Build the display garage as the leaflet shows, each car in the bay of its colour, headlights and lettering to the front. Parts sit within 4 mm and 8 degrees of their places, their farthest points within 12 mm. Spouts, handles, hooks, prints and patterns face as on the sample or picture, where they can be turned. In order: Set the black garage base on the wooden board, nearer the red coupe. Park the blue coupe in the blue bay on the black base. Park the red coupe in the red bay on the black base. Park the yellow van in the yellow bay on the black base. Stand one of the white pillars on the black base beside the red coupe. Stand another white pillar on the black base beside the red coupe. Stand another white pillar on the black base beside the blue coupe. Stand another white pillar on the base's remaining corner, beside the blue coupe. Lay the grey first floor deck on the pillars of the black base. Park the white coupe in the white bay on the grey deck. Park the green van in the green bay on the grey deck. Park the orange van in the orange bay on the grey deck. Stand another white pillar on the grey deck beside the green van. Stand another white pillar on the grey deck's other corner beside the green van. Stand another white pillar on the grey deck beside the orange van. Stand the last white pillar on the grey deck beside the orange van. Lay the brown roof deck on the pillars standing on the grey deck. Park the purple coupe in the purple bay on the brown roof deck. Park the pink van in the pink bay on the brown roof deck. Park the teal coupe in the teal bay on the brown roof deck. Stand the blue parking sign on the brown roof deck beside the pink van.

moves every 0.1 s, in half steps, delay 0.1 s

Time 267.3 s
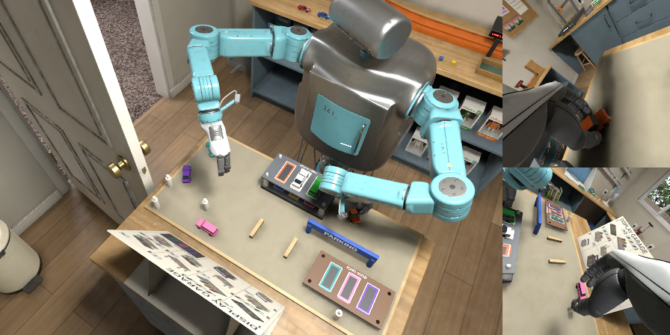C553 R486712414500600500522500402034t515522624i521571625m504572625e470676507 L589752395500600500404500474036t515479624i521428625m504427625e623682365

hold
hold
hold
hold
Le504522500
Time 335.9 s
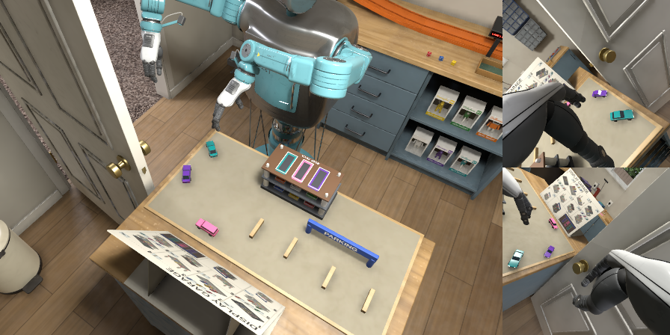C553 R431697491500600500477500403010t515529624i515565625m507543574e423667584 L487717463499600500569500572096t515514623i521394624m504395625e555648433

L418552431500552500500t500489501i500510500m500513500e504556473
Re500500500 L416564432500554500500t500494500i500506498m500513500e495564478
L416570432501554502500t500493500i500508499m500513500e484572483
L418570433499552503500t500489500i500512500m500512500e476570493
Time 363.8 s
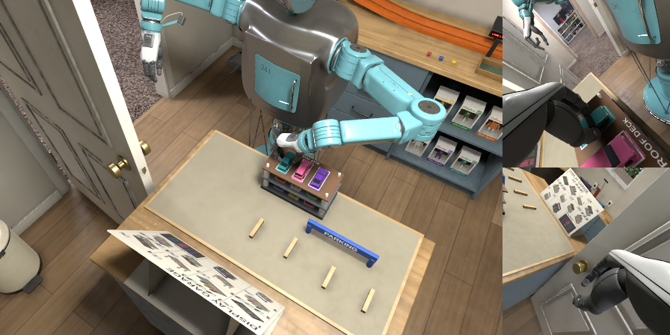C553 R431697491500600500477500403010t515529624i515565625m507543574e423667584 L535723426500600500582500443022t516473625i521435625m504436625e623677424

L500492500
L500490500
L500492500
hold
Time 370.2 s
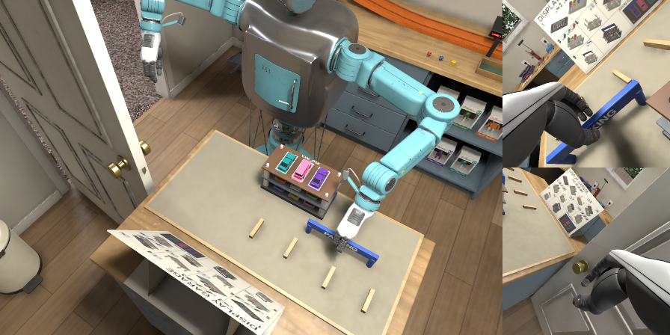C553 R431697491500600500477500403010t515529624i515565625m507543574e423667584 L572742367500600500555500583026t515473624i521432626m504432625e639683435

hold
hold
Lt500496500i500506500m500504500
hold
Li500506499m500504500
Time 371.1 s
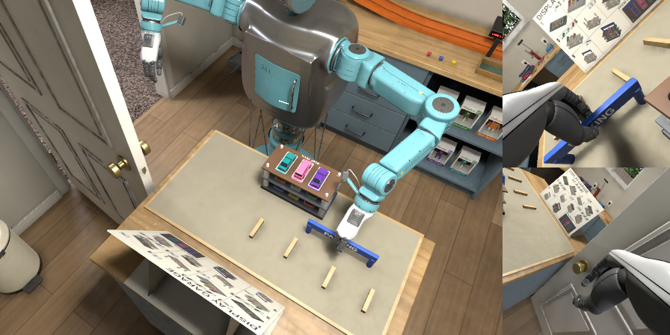C553 R431697491500600500477500403010t515529624i515565625m507543574e423667584 L572742367500600500555500583014t515468624i521441625m504439625e639683435

Lt500501500i500501500m500505500
Lm500505500
Lt500499500i500501500m499500500
Lt500492498i500505498m500500499
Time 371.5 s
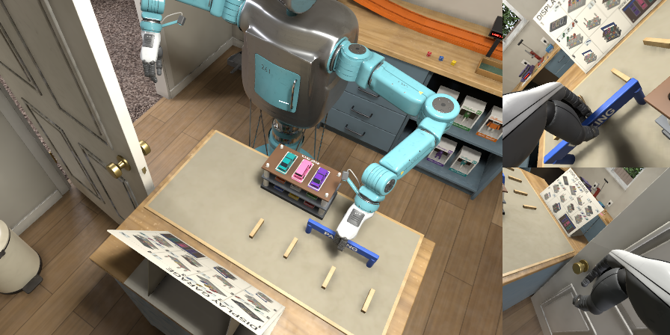C553 R431697491500600500477500403010t515529624i515565625m507543574e423667584 L572742367500600500555500583011t515469624i521443626m504444626e639683435

Lt501486496i500508497m500502498
Lt501483495i499510496m500505498
Lm500505498
L500494500t502485495i499510496
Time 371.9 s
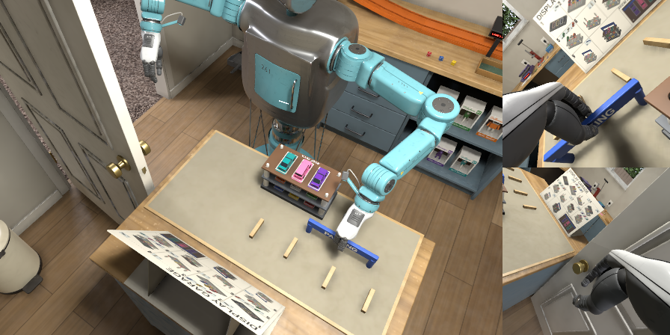C553 R431697491500600500477500403010t515529624i515565625m507543574e423667584 L572742367500600500555500583008t515466624i521444625m504443625e639683435

L498486501
L491468509
L483448523
L468430542
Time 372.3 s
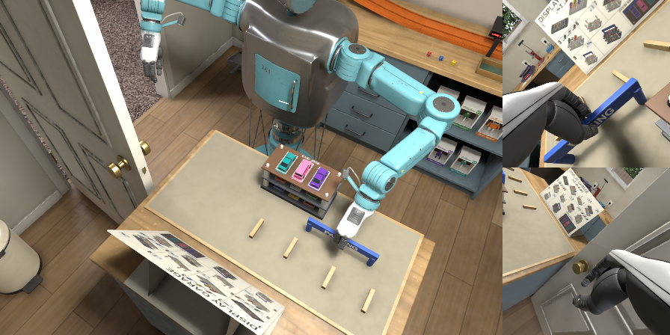C553 R431697491500600500477500403010t515529624i515565625m507543574e423667584 L571739368500600500555500583007t515466624i520444625m504443625e639683435

L453418561500502500500
L444412573
L439412580500502500500
L437414581500504500500
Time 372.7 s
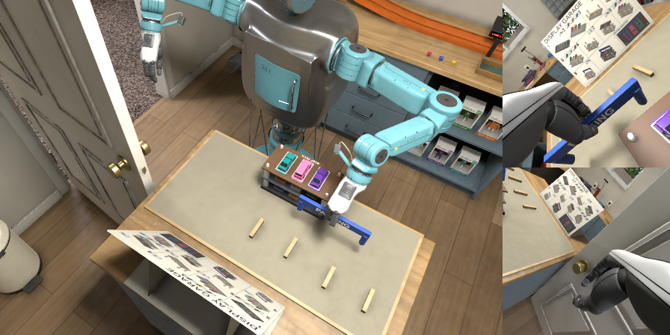C553 R431697491500600500477500403010t515529624i515565625m507543574e423667584 L563723379500600500556500583007t515466624i520444625m504443625e640681435

L437418581
Re501500502 L437432581e460468472
L438454579502502499500e458466473
L447480567502504499500
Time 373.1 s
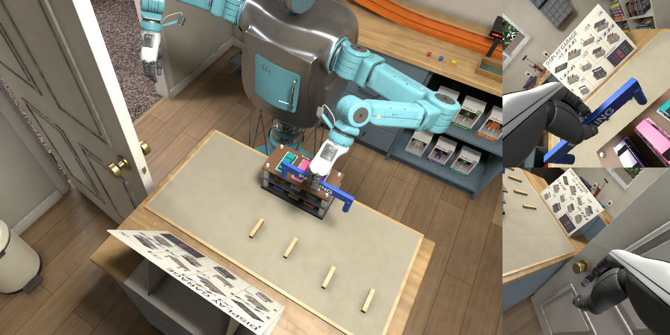C553 R431697491500600500477500403010t515529624i515565625m507543574e423667584 L549706397500600499557501582007t515466624i520444625m504443625e633676431

L460508553
L475524534
L488526516
L496518505
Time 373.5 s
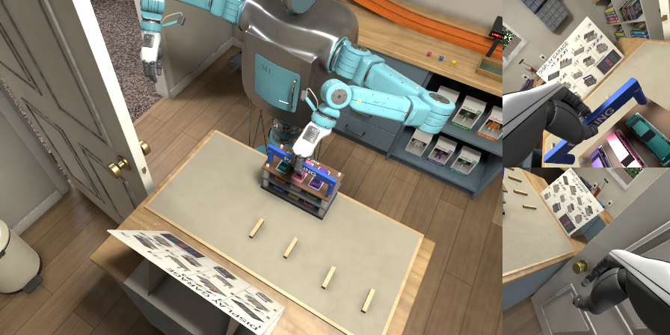C553 R431697491500600500477500403010t515529624i515565625m507543574e423667584 L541706408501600500559500581007t515466624i520444625m504443625e627673427

hold
hold
hold
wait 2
L499498498
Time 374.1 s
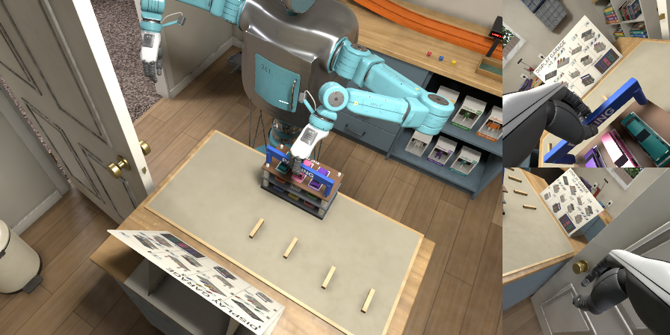C553 R431697491500600500477500403010t515529624i515565625m507543574e423667584 L540708409500600500559500581007t515466624i520444625m504443625e627674427

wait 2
L500500500
hold
Lt501486495m501505497
L502504499498498501500
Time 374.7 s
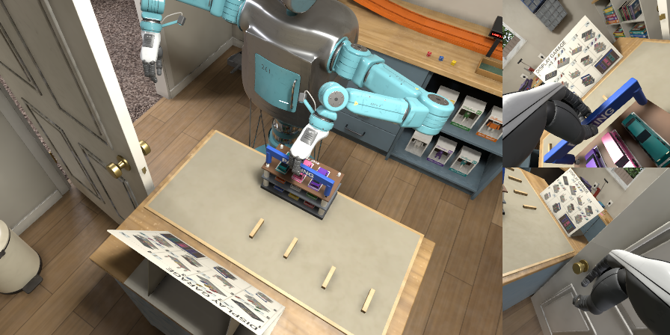C553 R431697491500600500477500403010t515529624i515565625m507543574e423667584 L540708409500600500559500581007t515466624i520444625m504444625e627674427

L503508501495492503500
L501510502495492503500
L501508502
L500508500500498500500
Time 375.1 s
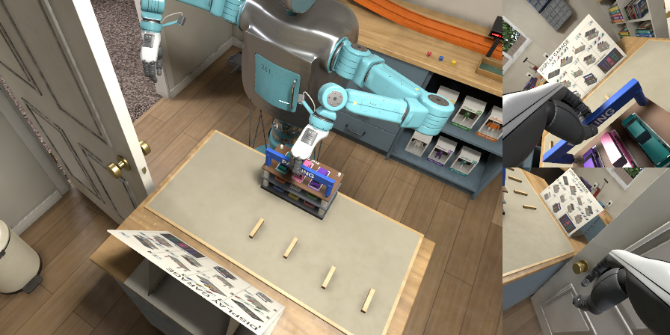C553 R431697491500600500477500403010t515529624i515565625m507543574e423667584 L540710409499600497556503583007t515466624i520444625m505444625e627674427

L500508500
L500506500
hold
hold
L500506500500498500500
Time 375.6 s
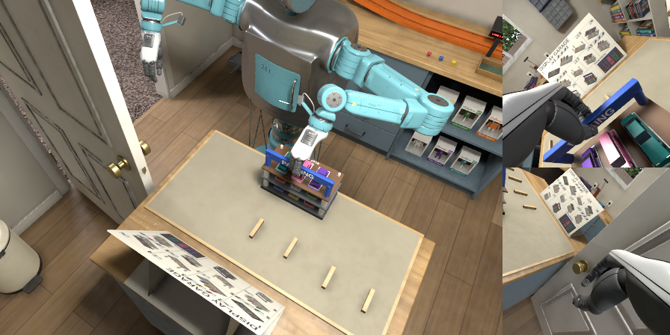C553 R431697491500600500477500403010t515529624i515565625m507543574e423667584 L540711409499600497555503584007t515466624i520444625m505444624e627675427

hold
L501510502
L501514502
L501518502
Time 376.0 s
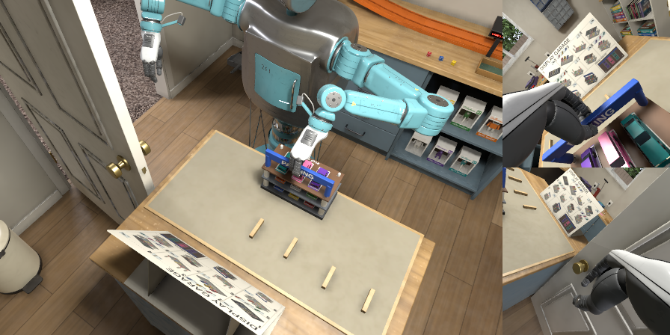C553 R431697492500600500477500403010t515529624i515565625m507543574e423667584 L540711409498600497554504584007t515466624i520444625m505444624e627675427

L500520500
L502522499
L503522501
L503516501
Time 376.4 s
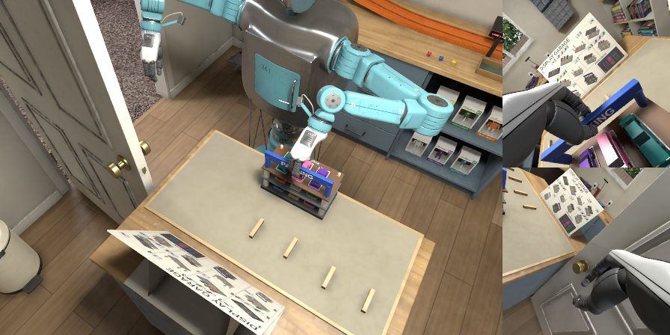C553 R431697492500600500477500403010t515529624i515565625m507543574e423667584 L540712409498600496554504584007t515466623i520444625m505444624e627675427

L503512501
L503510501
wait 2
L502506499
L502500499
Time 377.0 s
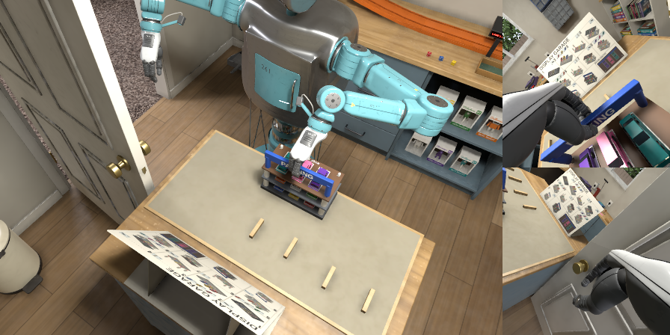C553 R431697492500600500477500403010t515529624i515565625m507543574e423667584 L540712409498600496554504584007t515466623i520444625m505444624e627675427

L502500499
hold
hold
L503502501500498500500t503478492i500515494m500507498
L501502502500496500500t504471488i499520491m500510496
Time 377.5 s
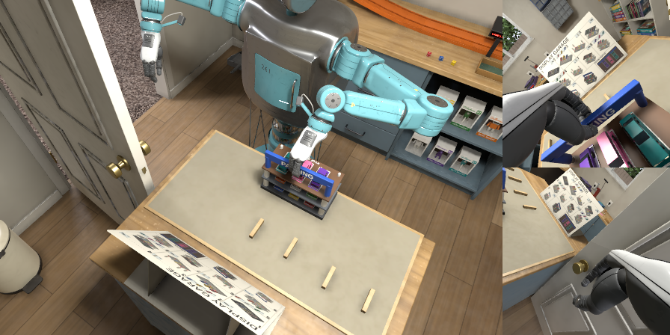C553 R431697491500600500477500403010t515529624i515565625m507543574e423667584 L540712409499600497554503584007t515466624i521444625m505444624e627675427

L501506502t504471487
L500510500t504471487
L500514500t504470487
L501518502
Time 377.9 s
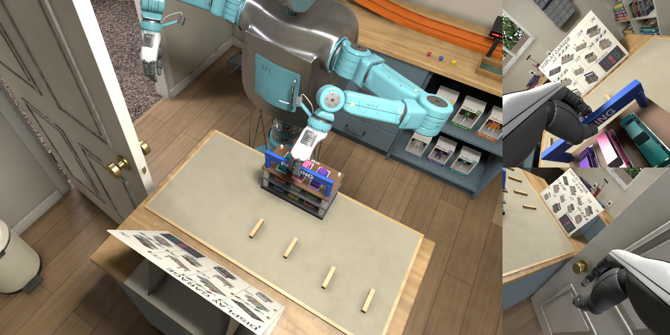C553 R431696492500600500477500403010t515529624i515565625m507543574e423667584 L540712409498600496553504585006t515465624i522445625m504444625e627675427

L501524502
L501526502
L501522502504500498500
L501514502
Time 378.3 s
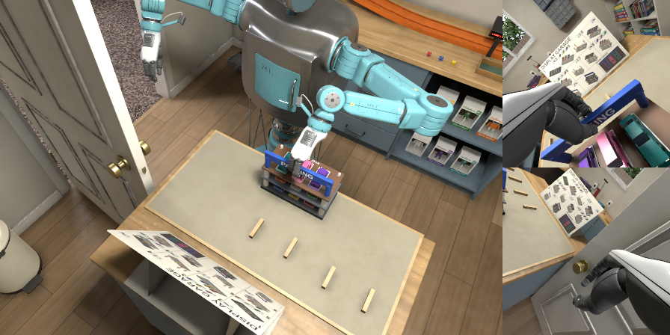C553 R431697492500600500477500403010t515529624i515565625m507543574e423667584 L540712409498600496552505585006t515465624i522445625m504444624e627675427

hold
L501514502
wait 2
L501506502
L501500502
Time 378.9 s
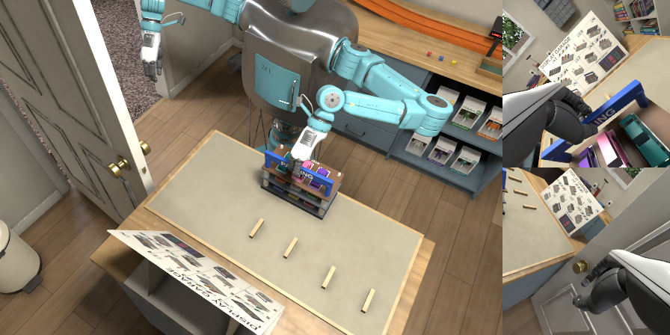C553 R431697492500600500477500403010t515529624i515565625m507543574e423667584 L540712409498600496552504585006t515465624i522445625m504444625e627675426

hold
hold
hold
hold
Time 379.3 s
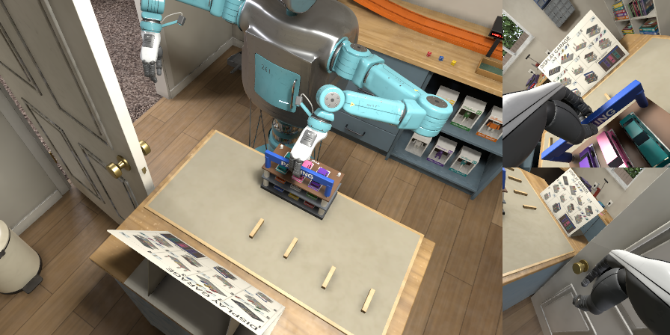C553 R431696491500600500477500403010t515529624i515565625m507543574e423667584 L540712409499600497552503585006t515465624i522445625m504444625e627675426

L498502501500498500500
L498504501
L498508501
L500510500
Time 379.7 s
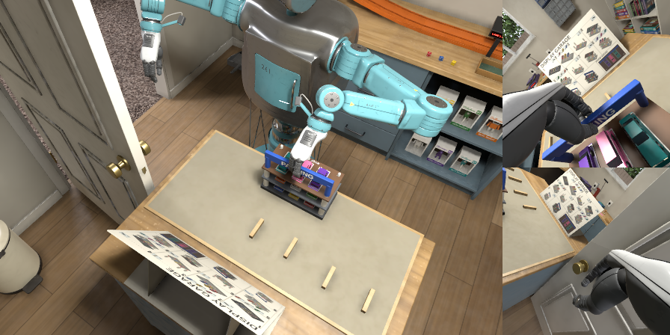C553 R431696491500600500477500403010t515529624i515565625m507543574e423667584 L540712409499600497552503586006t515465624i522445625m504444625e626675426

L499512503
L499518503
L498522501
L498514501
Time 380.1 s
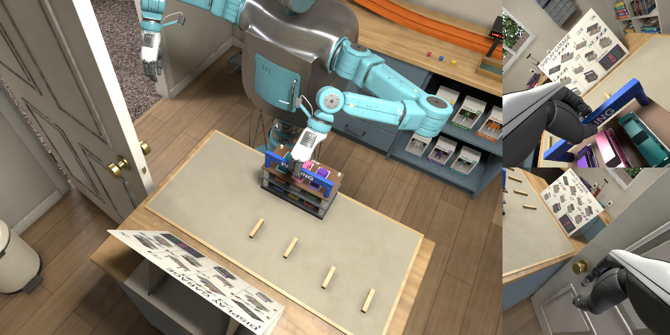C553 R431696492500600500477500403010t515529624i515565625m507543574e423667584 L540713409498600496551504586006t515465624i522445625m504444625e627676426

L499506503
L499504503
hold
hold
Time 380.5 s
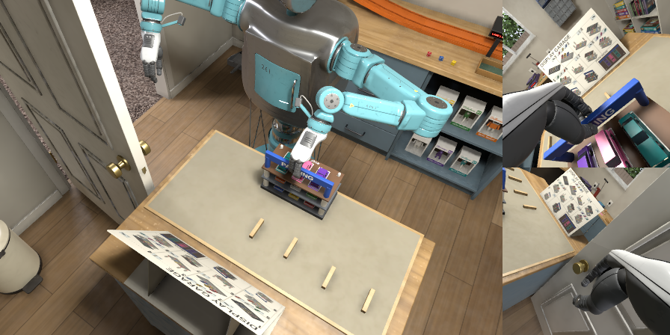C553 R431697491500600500477500403010t515529624i515565625m507543574e423667584 L540713409499600497551503586006t515465624i522445625m504444625e627676426

L498504501t502484495i498510496m500505498
Lt500501500i500501500m500501500
Li500499500m500499500
Lt500501500i501498500m500498500
Lt500501500i500498500m500498500
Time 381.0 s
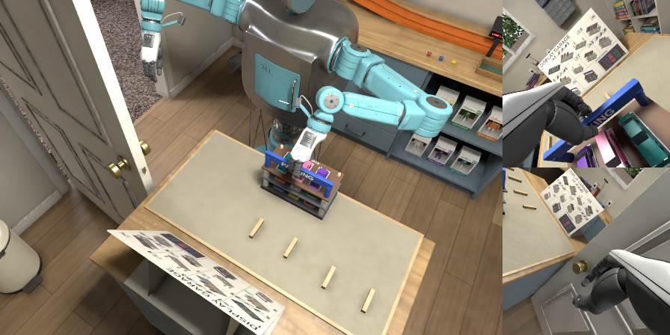C553 R431697491500600500477500403010t515529624i515565625m507543574e423667584 L540713409499600497552503586010t514467624i522443626m504442625e627676426

Lt500502500i500498500m500497500
Lt501508500i500490500m500491500
L500498500t501501500i499497500m500498500
L500490500t500505500i499493500m500495500
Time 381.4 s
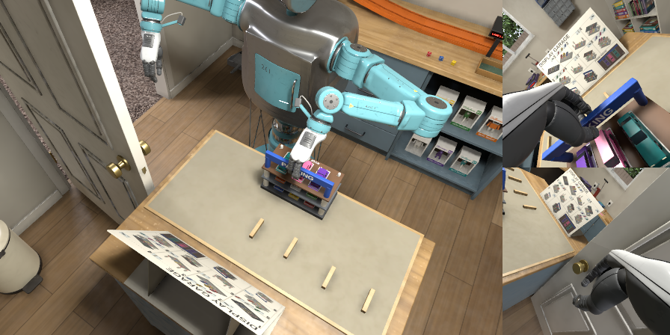C553 R431696491500600500477500403010t515529624i515565625m507543574e423667584 L540714409499600497552503586020t515472624i523437626m504436625e627676426

L500478500t500508500i499491500m500491500
Re500502500 L500456500t500514500i499485500m500485500e496480500
L500434500t500517500i500483500m500484500e496472500
L500422500502500499500t500518500i500483500m500483500
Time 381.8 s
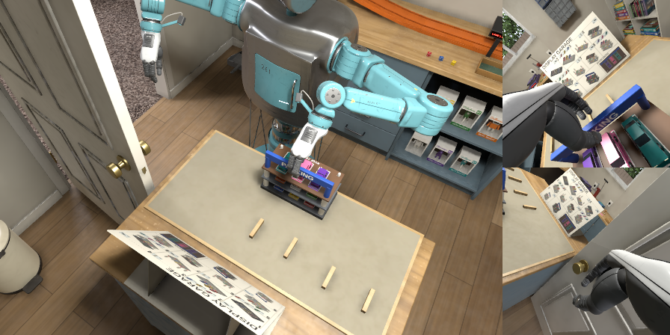C553 R431697491500600500477500403010t515529624i515565625m507543574e423667584 L540705409499600497552503585047t515484624i521422626m504422625e626672426

L500422500504500498500t500517500i500484500m500483500
L499438498504500498500t500511500
L499460498504500498500
L500480500
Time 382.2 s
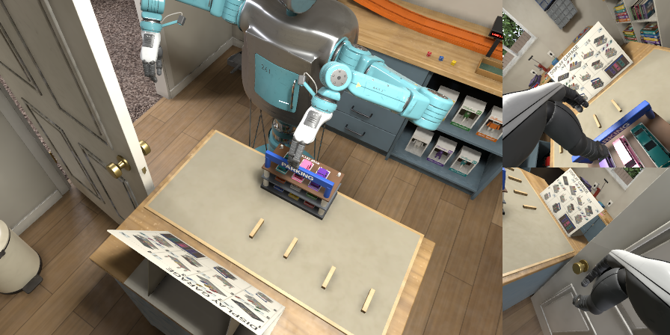C553 R431696491500600500477500403010t515529624i515565625m507543574e423667584 L540692409499600499552501586079t515500624i521407626m504406626e623668426

hold
hold
hold
hold
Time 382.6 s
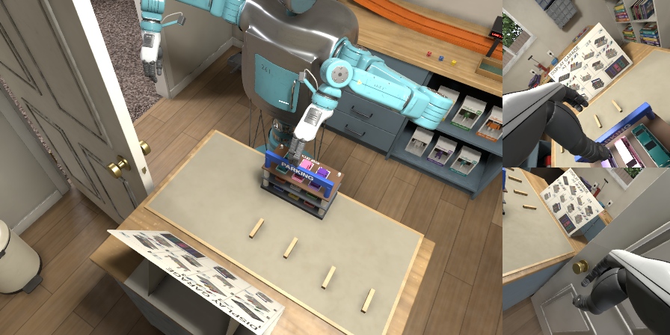C553 R431697491500600500477500403010t515529624i515565625m507543574e423667584 L540691409500600500552500586080t515501624i521406626m504406625e622667425

hold
L500502500
hold
hold
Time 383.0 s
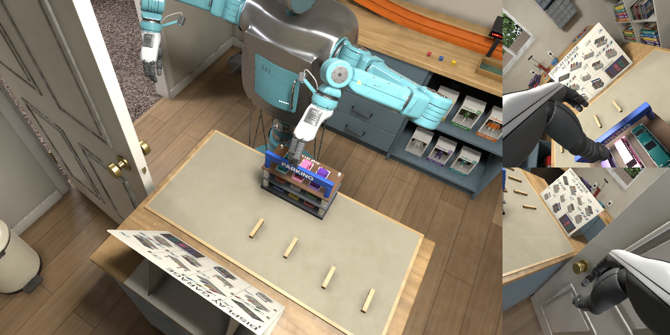C553 R431697491500600500477500403010t515529624i515565625m507543574e423667584 L540691409500600500552500586080t515501624i521406626m504406625e622667425

hold
hold
hold
hold
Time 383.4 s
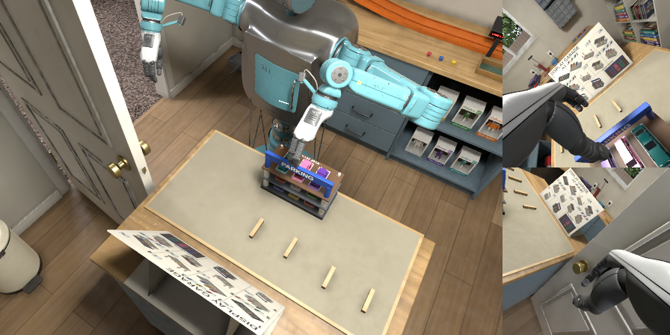C553 R431697491500600500477500403010t515529624i515565625m507543574e423667584 L540691409500600500552500586080t515501624i521406626m504406625e622667425

done
